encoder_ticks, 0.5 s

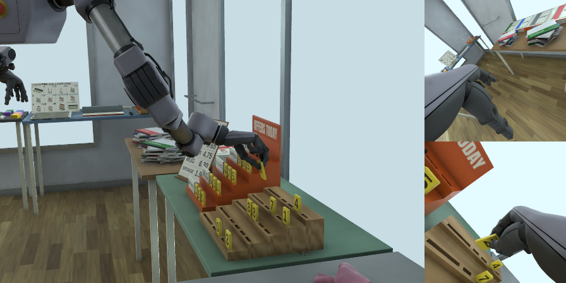R joints -29 37 83 -39 -62 96, 252 -665 196, -10 -54 -84, 49 -76 43, 1, tips 14 40 124, 21 56 125, 5 56 125, -12 42 56, -28 39 51. L joints 24 24 90 24 -77 0, 592 425 346, 0 0 -100, -100 0 0, 96, tips 15 12 123, 26 -105 124, 5 -106 125, -16 -106 122, -40 -102 103. Torso joints 715. Base. Camera -1168 -868 547, 95 24 -19, 24 -97 -2
1721,2468,2990,1601,1347,3139,1,14,40,124,21,56,125,5,56,125,-12,42,56,-28,39,51,2318,2323,3070,2323,1177,2047,96,15,12,123,26,-105,124,5,-106,125,-16,-106,122,-40,-102,103,715,0,0,2048

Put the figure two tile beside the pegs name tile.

1946,2354,2867,1418,1347,3129,0,22,80,99,19,33,114,5,36,113,-12,42,56,-27,39,51,2318,2324,3070,2324,1177,2047,96,15,12,123,26,-105,124,5,-106,125,-16,-106,122,-40,-102,103,715,0,0,2048
